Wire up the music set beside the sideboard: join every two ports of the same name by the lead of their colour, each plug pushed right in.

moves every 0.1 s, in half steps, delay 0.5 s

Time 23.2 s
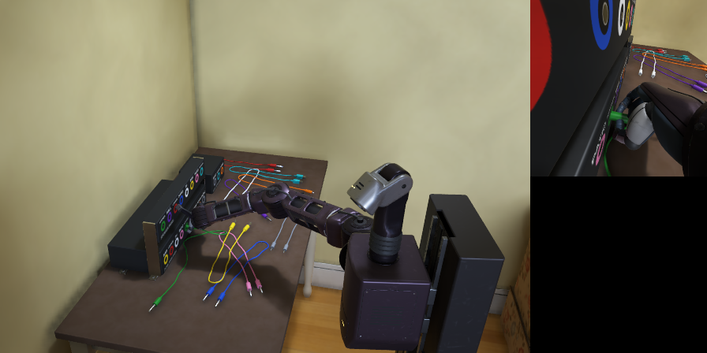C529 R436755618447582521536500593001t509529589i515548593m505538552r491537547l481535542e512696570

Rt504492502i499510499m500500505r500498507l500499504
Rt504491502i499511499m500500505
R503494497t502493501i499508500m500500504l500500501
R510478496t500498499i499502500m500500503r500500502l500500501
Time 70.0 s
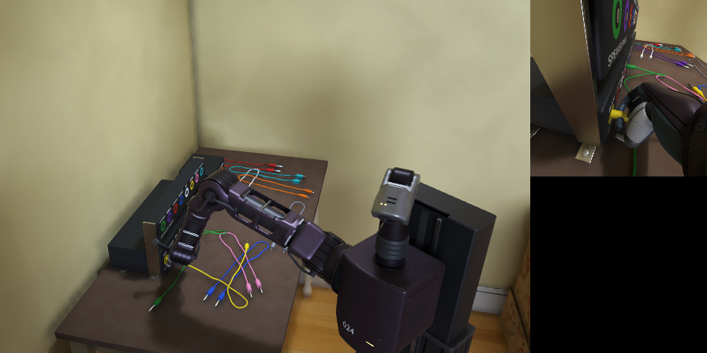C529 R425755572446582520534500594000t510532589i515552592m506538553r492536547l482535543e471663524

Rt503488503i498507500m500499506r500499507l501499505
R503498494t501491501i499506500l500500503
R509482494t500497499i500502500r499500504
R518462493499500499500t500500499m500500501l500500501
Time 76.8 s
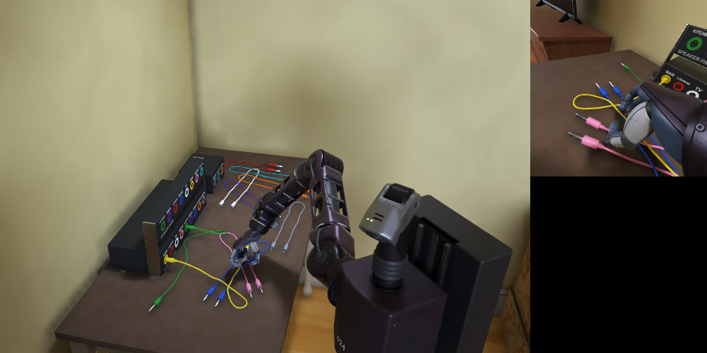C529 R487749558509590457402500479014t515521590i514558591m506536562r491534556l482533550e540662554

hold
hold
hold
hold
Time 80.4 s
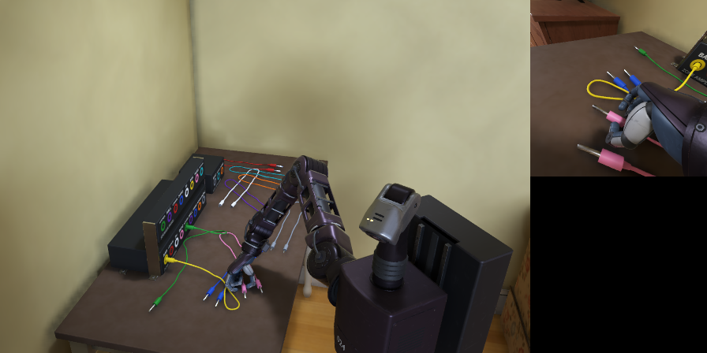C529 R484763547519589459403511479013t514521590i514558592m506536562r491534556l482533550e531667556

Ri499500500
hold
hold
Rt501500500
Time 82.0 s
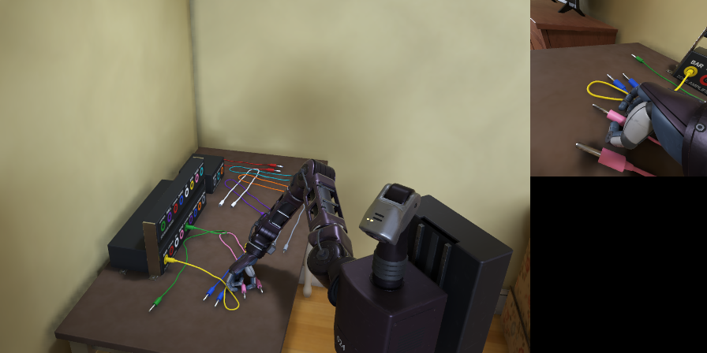C529 R484764547509590457402500479012t515522591i514557592m506536562r491534556l482533550e536670557

Rt501510497i502493496m500500497l501500498
Rt500507498i501495498r500500497l501500498
R499496496i500494497m500500497l501500498
R499482496t500505498i500495498r500500498
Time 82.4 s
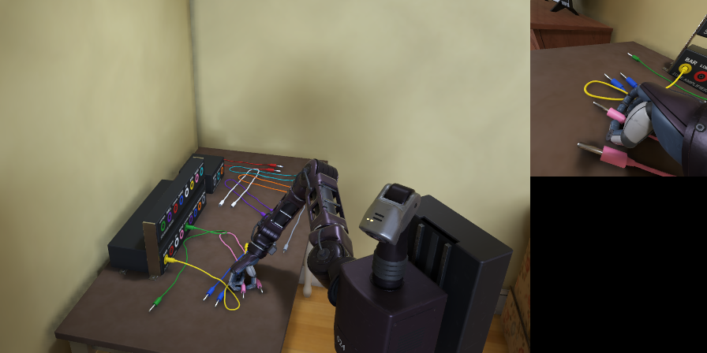C529 R485764548507590456401500485007t515523591i515550592m506536562r491534556l482533550e538670557

R500466497t501503499i501496499m500500497r500500498l500500498
R500458497r500500498l500500498
R499460496i501496498m500500497r500500498
R499474496r500501498l500501499
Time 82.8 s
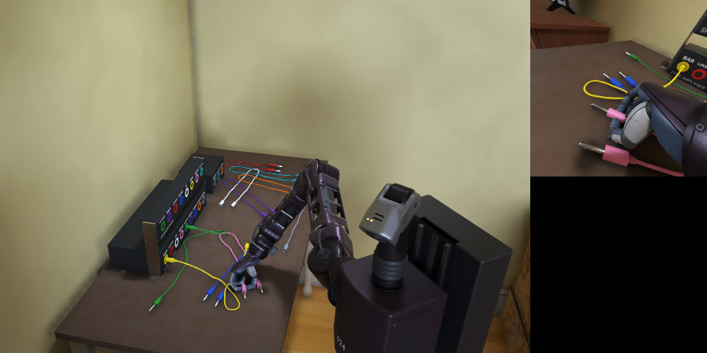C529 R485764548506590456401500487003t515527590i516548591m506536560r492533554l482533548e539670557

hold
Rm500501499l500501499
R499500499
Rr500501499l500501499
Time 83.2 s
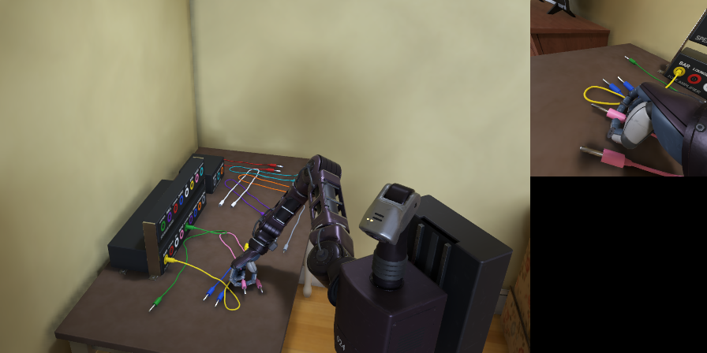C529 R485759548506590456401500487003t515526590i516549592m506536556r492533551l482533546e540666556

hold
hold
hold
hold
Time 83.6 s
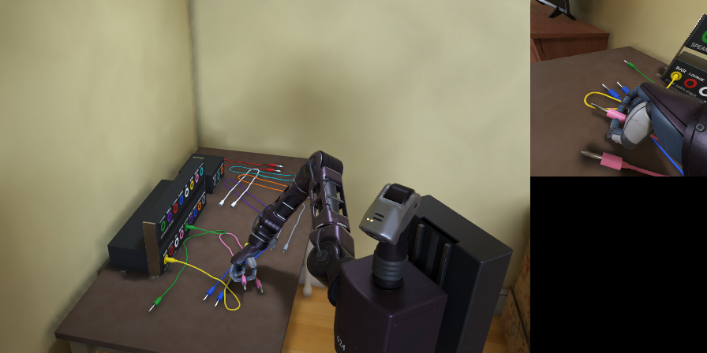C529 R485755548506590456401500487004t515526590i516549591m506537554r492534549l482534544e540663555

hold
hold
hold
hold
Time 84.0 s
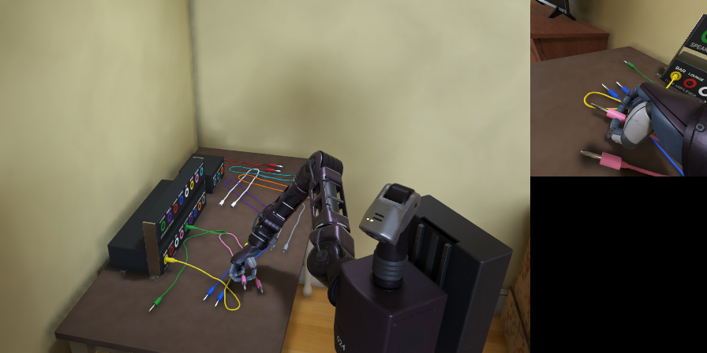C529 R485755548506590456401500487004t515526590i516549591m506537554r492535548l482535543e540663555

R500478497503502500500t500505498i500495497r500501499
R497458500503506500500t501508497i501492496
R491452511501518499500i502492495
R486468523500530500500t501510496i502491495m500500499
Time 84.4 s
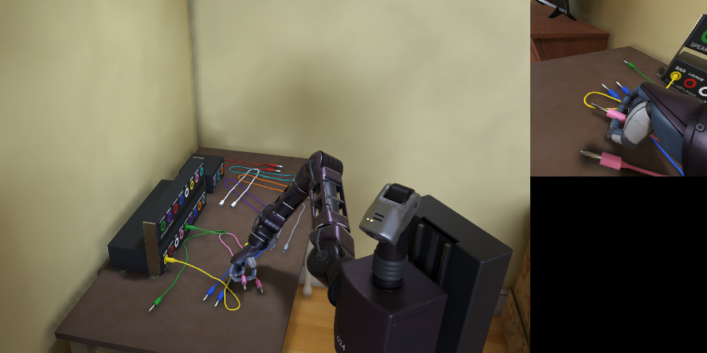C529 R485755548506590456401500487004t515526590i516549591m506537554r492535548l482535543e540663555

R481484532500538500500
R481494535500540500500
R480498534500540500500
R480500534500540500500
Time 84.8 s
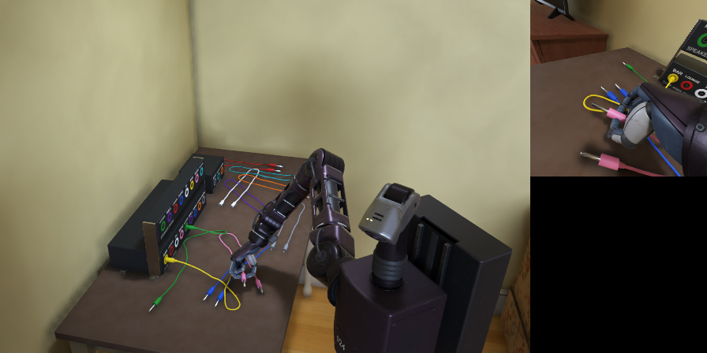C529 R485752548505590457401500488004t515526590i515548591m506537554r492536548l482535543e541660554

R480500534500540500500
R481500535500542500500
R481500535500542500500
R480500534500542500500
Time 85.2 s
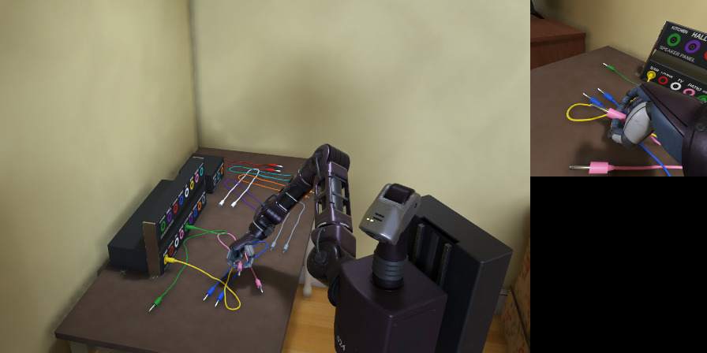C529 R482747554496590457401500510003t514527590i516548591m506537553r492536548l482535543e544657552

R477500534501540501500
R477500534501540501500
R480500534501540501500
R480500534500540500500
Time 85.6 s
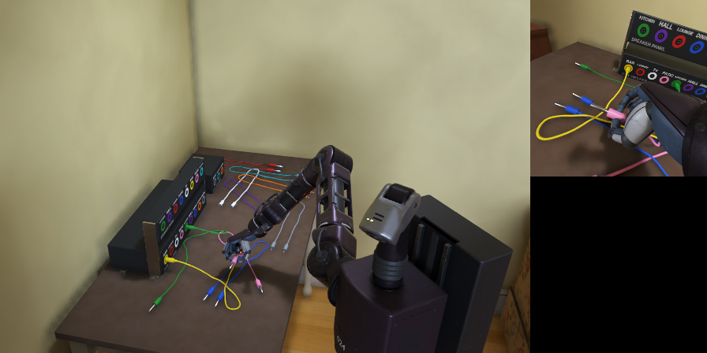C529 R478747562484590459407501537003t514527590i516548591m506537553r492536548l482535543e546658553

R480500534500540500500
R479502532500540500500e491526508
R479502532500542500500t503509496l500500499
R480500534501542501500
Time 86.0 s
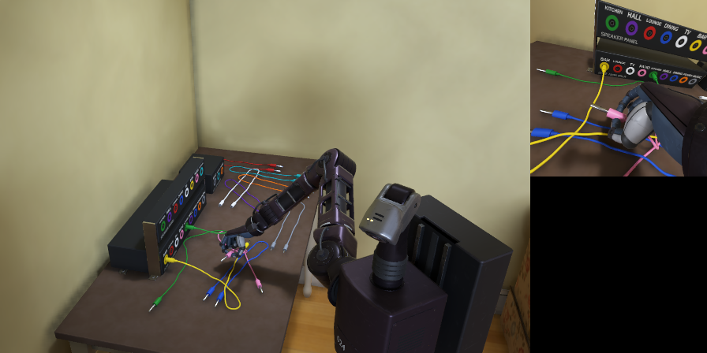C529 R473747569473590465421500561003t514527590i516548591m506537553r492536548l482535543e549661554

R480500534501540501500
R480502534501540499500
R479504532501540499500
R479506532500540500500
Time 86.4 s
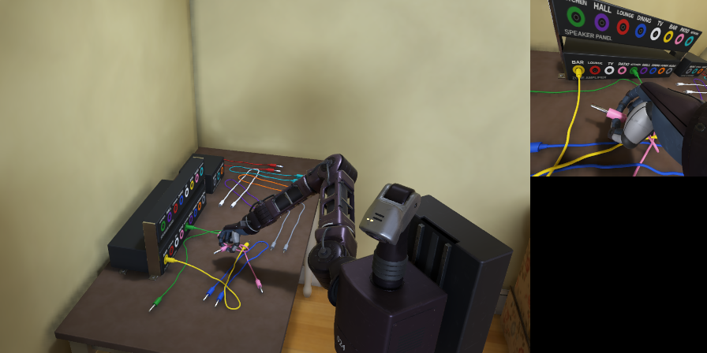C529 R469747577465590473440501580003t514527590i516548591m506537553r492536548l482535543e550666555

R479506532501540501500
R480506534500540500500
R479508532500540500500
R476510532500540500500
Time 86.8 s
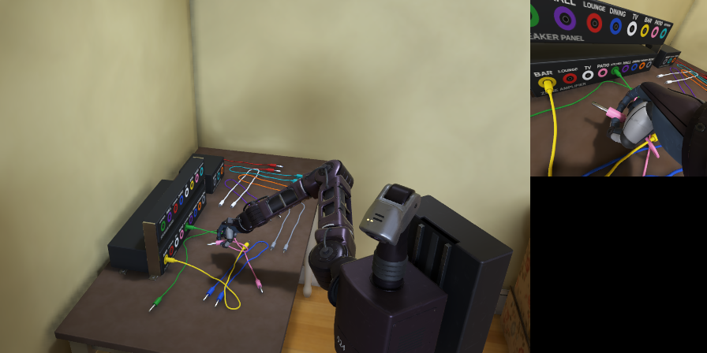C529 R465747585458589484464500593003t516527590i516548591m506537553r492536547l482535542e548671557

R470514532503538500500
R462516532501534499500
R452522525501524499500
R443526519500514500500
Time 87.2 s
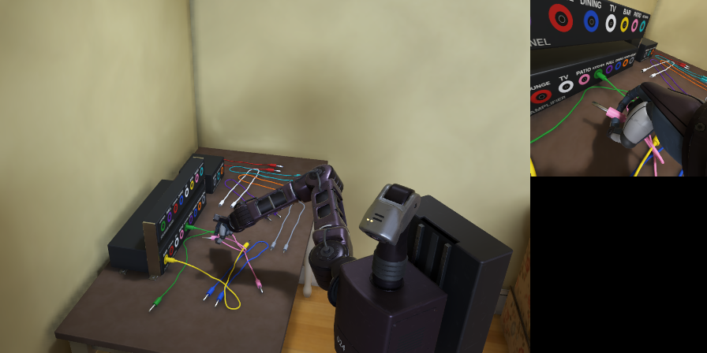C529 R461748592455589495491501600003t516527590i516548591m506537553r492536547l482535542e541676558

R448526512501508501500t500511495i501489494
R456520507t501513494i502488493
R473510501t501515493i501486491
Rt502511496i501490495r499501499
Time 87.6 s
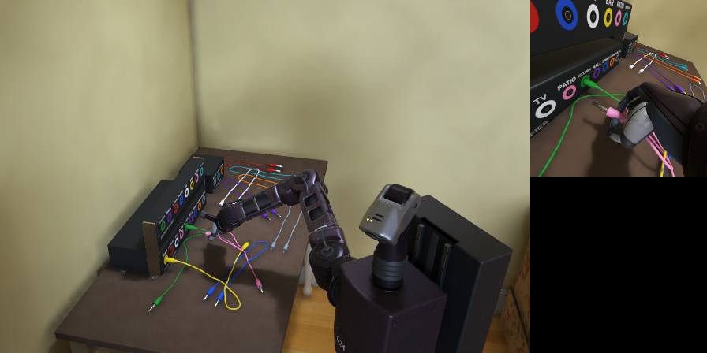C529 R456751600456589507516500599003t516527590i516548591m506537553r492536547l482535542e530680558

Rt501509497i501492496
Ri500491495
hold
hold
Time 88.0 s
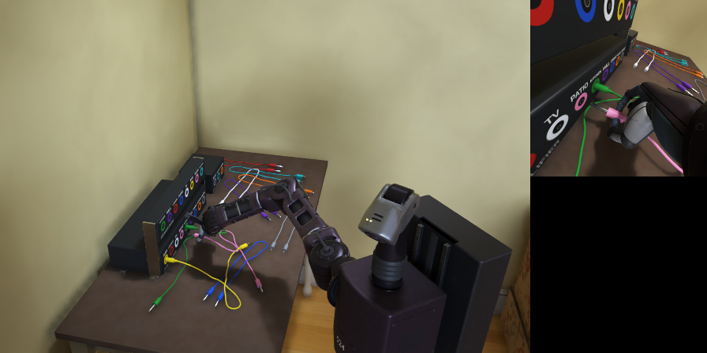C529 R445755604456589510523501597003t515527590i517548591m506537553r492536547l482535542e517685555

Rt502508496i501492495
hold
hold
hold
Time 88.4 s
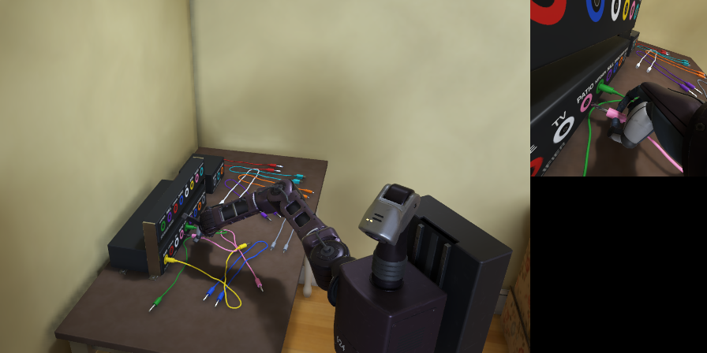C529 R444756604456589510523500597003t515527591i516548592m506537553r491537547l481535542e515686555

hold
R503502497t500509496i500491495
hold
Rt501509496
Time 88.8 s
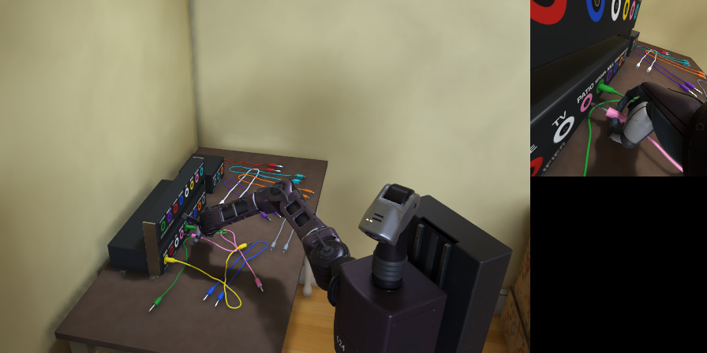C529 R444756604456589510523500597003t516527590i517548592m506537553r491537547l481535542e515686555

hold
hold
hold
hold
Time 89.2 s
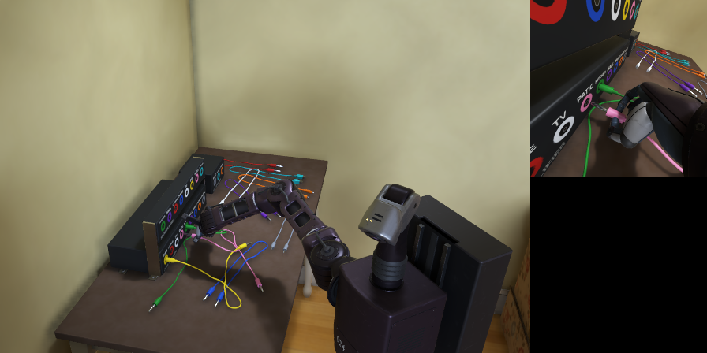C529 R444756604456589510523500597003t516527590i516548591m506537553r491537547l481535542e515686555

hold
R500498494499496496500
R497498494499494493500
R496498496499492493500
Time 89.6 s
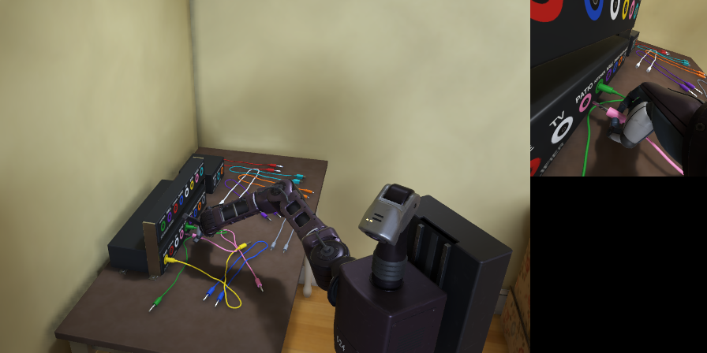C529 R444756604456589510523500597003t516527590i515548591m506537553r491537547l481535542e515686555

R494500494499492493500
R494500497499492493500
R492500497499494493500
R489500497500496494500
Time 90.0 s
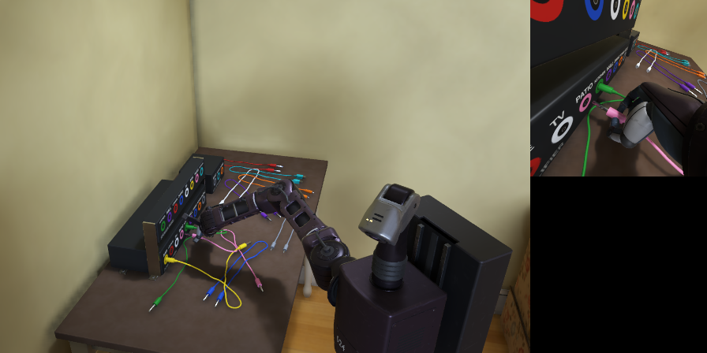C529 R444756604456589510522500597003t516527590i515548591m506537553r491537547l481535542e515686555

R487500499501498499500
R490500499503500511500
R496500496504500524500
R501500496504500530500t500509496
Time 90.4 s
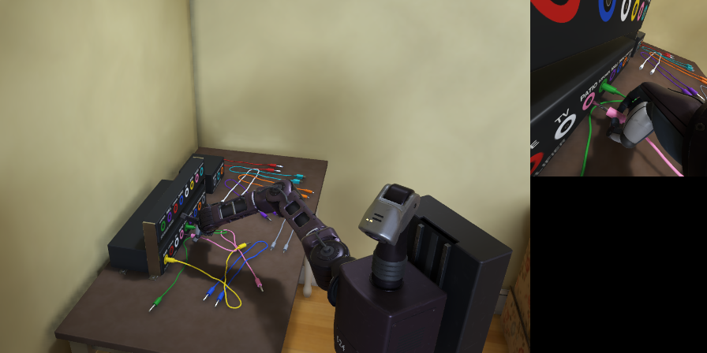C529 R443756604460592507517501598003t516527590i515548591m506537553r491537547l481535542e514686555

R501502496504500530500
R500502494503500520500
hold
hold
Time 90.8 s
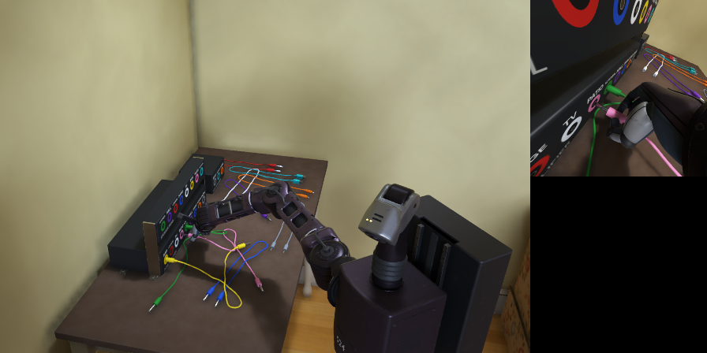C529 R441756605460591506516500599003t516527590i515548591m506537553r491537547l481535542e512687554

hold
hold
hold
hold
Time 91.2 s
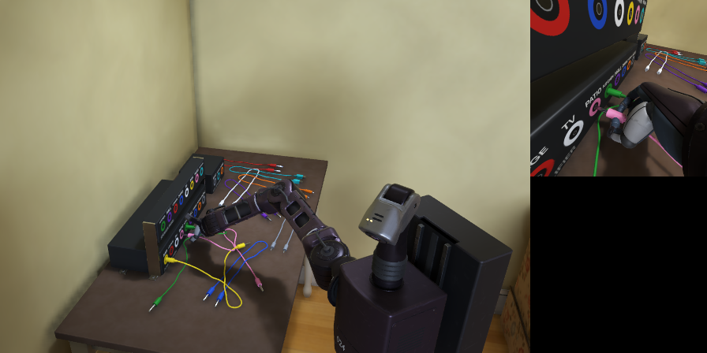C529 R440756605444582509516500599003t516527590i515548592m506537553r491537547l481535542e516686555

hold
Rt500508497
Rt500509496i502490494
R501498493500502500500t500512494i503488492
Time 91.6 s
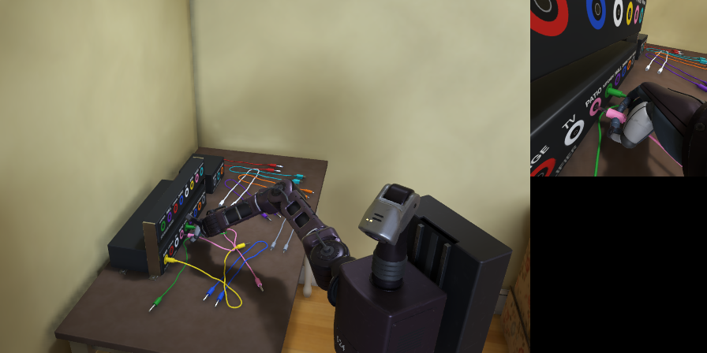C529 R440756605443582509516500599003t516527590i515548592m506537553r491537547l481535542e516686555

R500498492500506500500t500513494
R494498494i503487492
R487500496t501515492i504485490
R483500497500502500500t501518490i504483487
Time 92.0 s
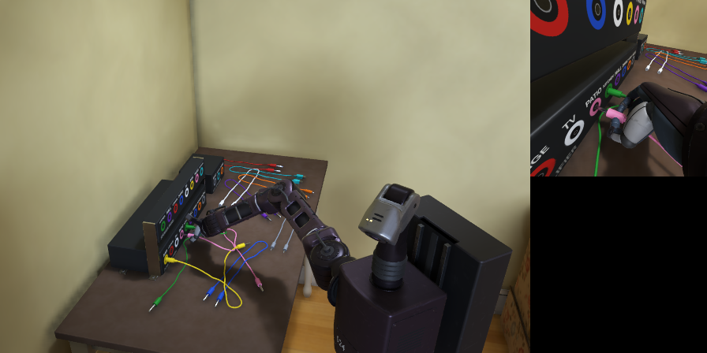C529 R440756605444582509516500599003t516527590i515548592m506537553r491537547l481535542e516686555

R482500496500504500500t502520488i505481485
R482498496500506500500t503522487i505479483
R480500494500506500500t504524484i506477480
R480500494500506500500i506476479
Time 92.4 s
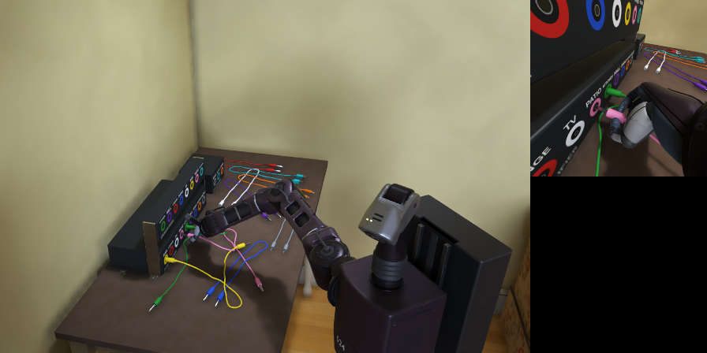C529 R440755605444582510518501598003t515527590i515548592m506537553r491537547l481535542e516686555

R480498494500506500500
R479498493500506500500
R477500494500506500500
R475500494500504500500
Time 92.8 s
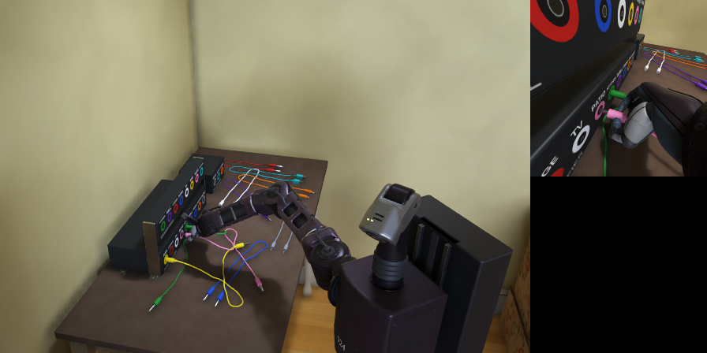C529 R438755606444582512521501598002t514528590i515548592m506537553r491537547l481535542e512687554

R476498493500506500500
R480498491500508500500
R482498490499510501500t507524483i506476480
R482498493500502500500t508525482i507475479
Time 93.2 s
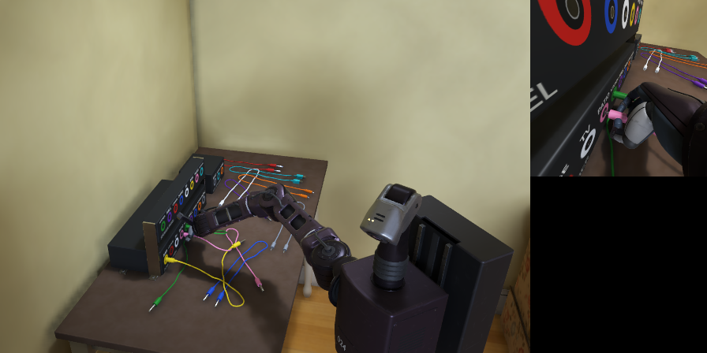C529 R436755606445582515526500597001t512529590i515549592m506537553r491537547l481535542e509689553

R483496494500492500500
R486498494500484500500
R487500496499484501500
R490500493
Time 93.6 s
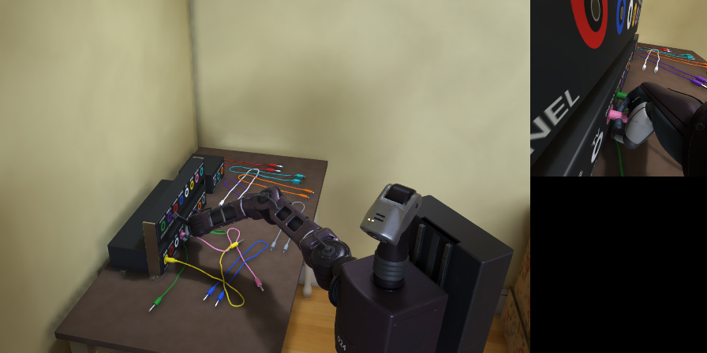C529 R433755607446582518531500595001t511529589i515549592m506537553r491537547l481535542e505690551

R494500491500496500500
hold
hold
hold
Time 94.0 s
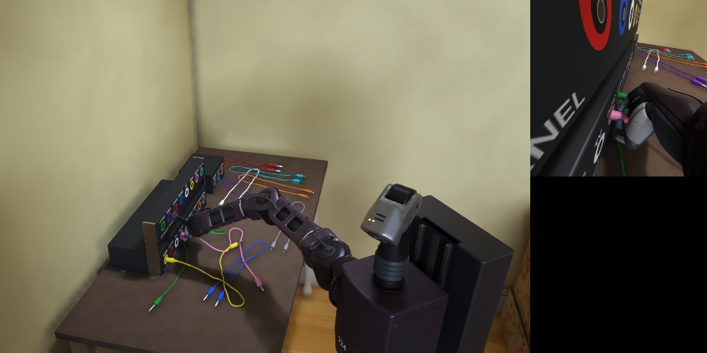C529 R433755607446582517530500595001t509530589i515549592m506537553r491537547l481535542e505690551

hold
hold
hold
hold
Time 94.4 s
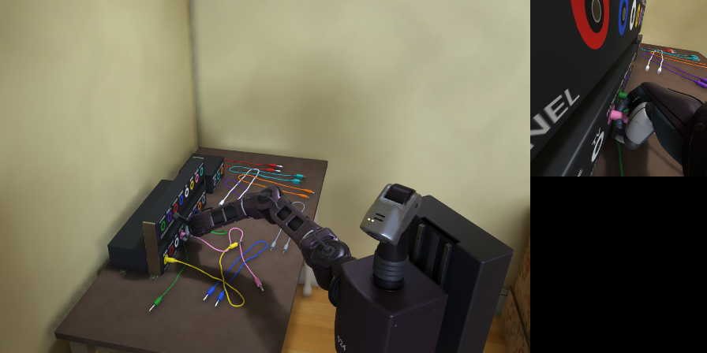C529 R433755607445582515527500596001t509530589i515549592m506537553r491537547l481535542e506689551

hold
hold
hold
hold
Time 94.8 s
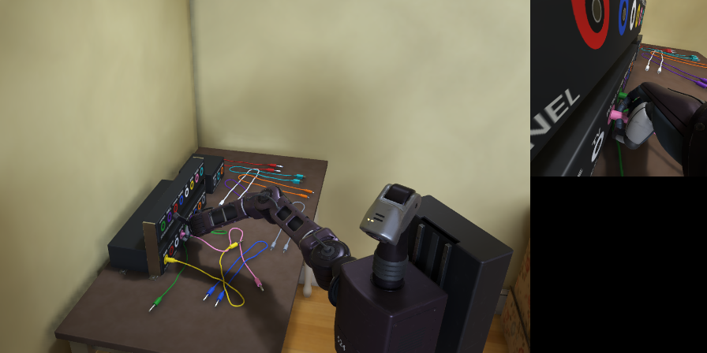C529 R433755607445582515527500596001t510530589i515549592m506537553r491537547l481535542e506689551

hold
R500500492t506517490i504481488
R506500492t501504498i501495498
R506500492t500499500i500501500
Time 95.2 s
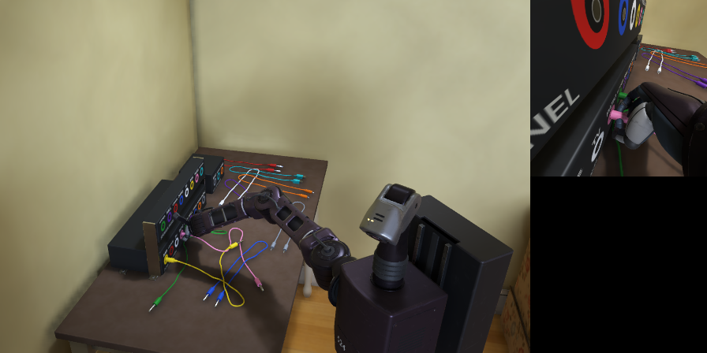C529 R433755607445582515527500596001t510530589i515549592m506537553r491537547l481535542e506689551

Rt499497500i499503500
Rt499494500i499506499m500500501r500500501l500500501
R503496494t501491500i499508498m500499505r500498503l501498502
R511478494t503494501m500498506r500498505l500499503
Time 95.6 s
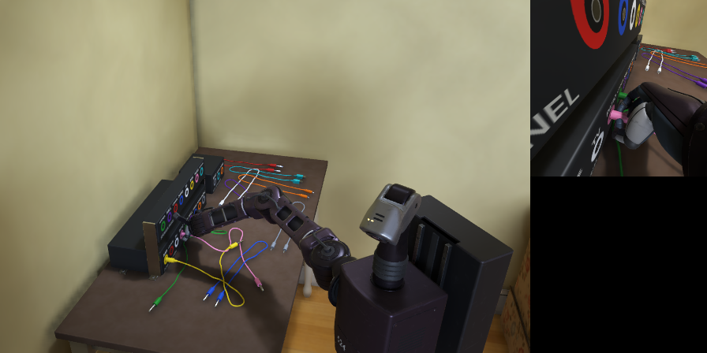C529 R433755607445582515527500596001t510530589i515549592m506537553r491537547l481535542e506689552

R523460492t504498501i500502500m500499506r500499503l501498503
R548450486499500496500m500500505r501498503l501499504
R572450479499500490500r501498503
R593456475497500486500e592470522
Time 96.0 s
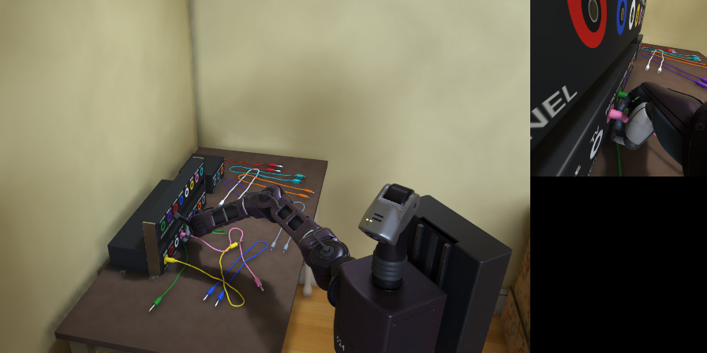C529 R433755606445582514526500597007t510526590i515553592m506537553r491537547l481535542e507689552

R598466474496500484500r500500502l500500502e592476516
R584476476496500487500e573478509
R560486481496500490500e548482503
R531494489r500501501
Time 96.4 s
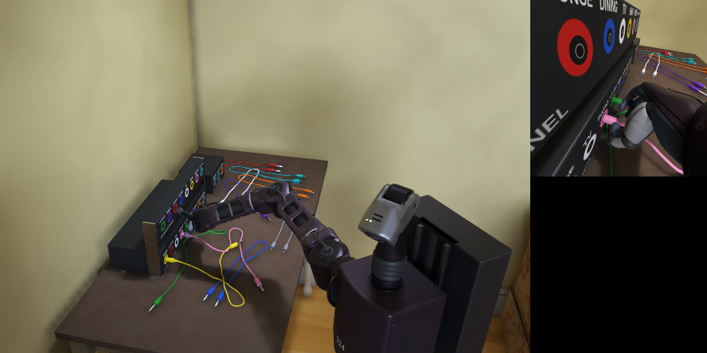C529 R438749605445582514526500597014t513521591i514559592m506536560r491534552l482532546e515686555

R511498494
hold
hold
hold
